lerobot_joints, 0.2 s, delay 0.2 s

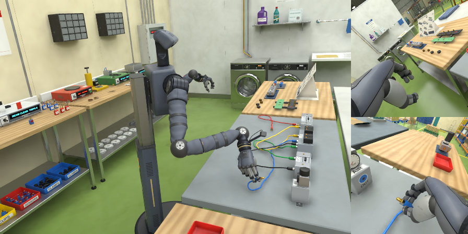R joints -19 39 20 109 -3 -101 122, 319 -614 60, 28 -26 -92, -59 -81 6, 10, tips 15 33 124, 24 57 125, 6 58 125, -10 43 56, -22 42 51. L joints 4 44 8 133 13 -89 45, 488 408 244, 32 14 -94, -81 -47 -35, 33, tips 15 -23 124, 23 -71 125, 6 -70 126, -10 -40 66, -21 -39 59. Torso joints 791. Base. Camera -266 -1622 778, 21 92 -33, 97 -24 -8
{"right_j1.pos": -18.8, "right_j2.pos": 39.5, "right_j3.pos": 20.4, "right_j4.pos": 108.6, "right_j5.pos": -2.7, "right_j6.pos": -101.5, "right_j7.pos": 121.7, "right_grip.pos": 10, "right_thumb_x.pos": 15.0, "right_thumb_y.pos": 32.7, "right_thumb_z.pos": 123.9, "right_index_x.pos": 23.9, "right_index_y.pos": 57.2, "right_index_z.pos": 125.1, "right_middle_x.pos": 6.2, "right_middle_y.pos": 57.8, "right_middle_z.pos": 125.1, "right_ring_x.pos": -10.1, "right_ring_y.pos": 43.1, "right_ring_z.pos": 55.8, "right_little_x.pos": -22.1, "right_little_y.pos": 42.1, "right_little_z.pos": 50.7, "left_j1.pos": 4.3, "left_j2.pos": 44.3, "left_j3.pos": 7.8, "left_j4.pos": 132.7, "left_j5.pos": 12.8, "left_j6.pos": -88.6, "left_j7.pos": 45.4, "left_grip.pos": 34, "left_thumb_x.pos": 15.0, "left_thumb_y.pos": -22.8, "left_thumb_z.pos": 124.5, "left_index_x.pos": 23.5, "left_index_y.pos": -70.5, "left_index_z.pos": 125.3, "left_middle_x.pos": 6.4, "left_middle_y.pos": -70.3, "left_middle_z.pos": 125.7, "left_ring_x.pos": -10.0, "left_ring_y.pos": -40.2, "left_ring_z.pos": 66.0, "left_little_x.pos": -21.1, "left_little_y.pos": -39.3, "left_little_z.pos": 59.5, "t1.pos": 790.8, "forward.pos": 0.0, "left.pos": 0.0, "turn_left.pos": 0.0}

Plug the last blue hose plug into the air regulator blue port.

{"right_j1.pos": -8.2, "right_j2.pos": 43.6, "right_j3.pos": 20.5, "right_j4.pos": 97.0, "right_j5.pos": 1.4, "right_j6.pos": -100.4, "right_j7.pos": 118.5, "right_grip.pos": 0, "right_thumb_x.pos": 18.2, "right_thumb_y.pos": 59.3, "right_thumb_z.pos": 112.7, "right_index_x.pos": 21.0, "right_index_y.pos": 43.3, "right_index_z.pos": 119.4, "right_middle_x.pos": 5.3, "right_middle_y.pos": 44.7, "right_middle_z.pos": 118.9, "right_ring_x.pos": -10.4, "right_ring_y.pos": 42.6, "right_ring_z.pos": 56.1, "right_little_x.pos": -21.7, "right_little_y.pos": 42.1, "right_little_z.pos": 50.6, "left_j1.pos": 4.1, "left_j2.pos": 44.3, "left_j3.pos": 7.9, "left_j4.pos": 132.7, "left_j5.pos": 12.8, "left_j6.pos": -88.5, "left_j7.pos": 45.4, "left_grip.pos": 34, "left_thumb_x.pos": 15.0, "left_thumb_y.pos": -22.9, "left_thumb_z.pos": 124.5, "left_index_x.pos": 23.5, "left_index_y.pos": -70.8, "left_index_z.pos": 125.4, "left_middle_x.pos": 6.4, "left_middle_y.pos": -70.2, "left_middle_z.pos": 125.7, "left_ring_x.pos": -10.1, "left_ring_y.pos": -40.2, "left_ring_z.pos": 66.0, "left_little_x.pos": -21.6, "left_little_y.pos": -39.4, "left_little_z.pos": 58.9, "t1.pos": 791.0, "forward.pos": 0.0, "left.pos": 0.0, "turn_left.pos": 0.0}
